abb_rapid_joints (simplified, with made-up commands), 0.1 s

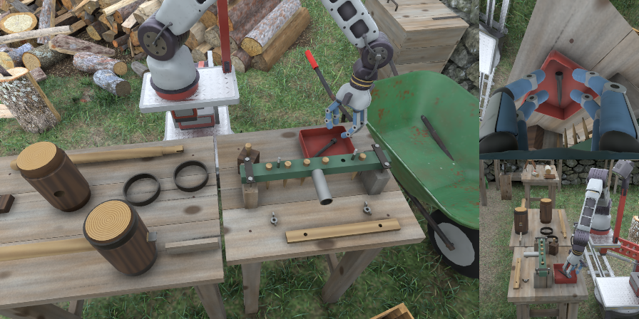R joints -65 44 91 -12 51 39, 565 519 66, 11 -16 -98, 82 57 0, 40, tips 19 -28 147, 18 28 147, -18 27 147, -18 -27 147. Torso joints 411. Base. Camera 1194 147 739, -63 5 -78, 11 99 -3
MoveAbsJ [-65.3,43.6,91.5,-12.2,51.4,39.0], v10, fine, tool0;
g_MoveTo 39.7;
Set_thumb [18.5,-28.0,146.8];
Set_index [18.4,27.7,146.5];
Set_middle [-18.4,27.1,146.8];
Set_ring [-18.4,-27.1,147.0];
Set_torso [411.0];
Set_base [0.0,0.0,0.0];

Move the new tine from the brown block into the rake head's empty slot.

MoveAbsJ [-65.3,42.8,91.4,-12.0,52.2,38.7], v40, fine, tool0;
g_MoveTo 39.8;
Set_thumb [18.5,-27.0,146.8];
Set_index [18.4,27.9,146.4];
Set_middle [-18.4,26.5,146.8];
Set_ring [-18.4,-26.0,147.0];
